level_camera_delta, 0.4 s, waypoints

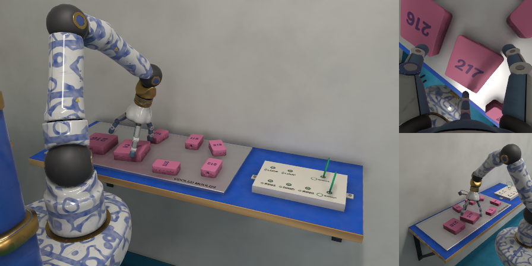R -236 530 1158, -33 94 9, 89 34 -29, 142, tips 0 -80 147, 70 40 147, -70 40 147. Base. Camera 584, 0 40 92, 100 0 0

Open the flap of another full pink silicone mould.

R500477501500499500500t500500500i500500500m500500500 B500500500
